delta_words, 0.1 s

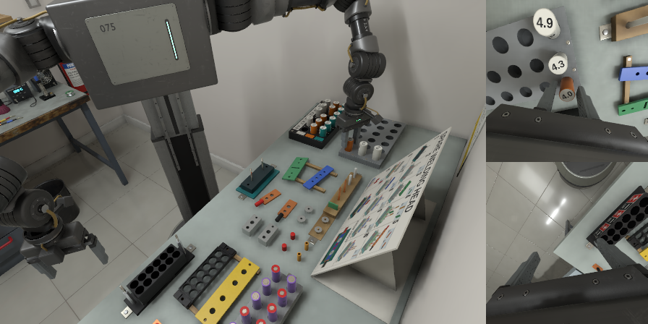R -460 570 353, 0 100 0, 97 0 25, 110. L 317 655 839, 0 100 0, -92 0 -40, 38. Base. Camera 713, -7 64 76, 99 12 0

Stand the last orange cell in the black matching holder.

R right 0 L right 0 close 38 B500500500
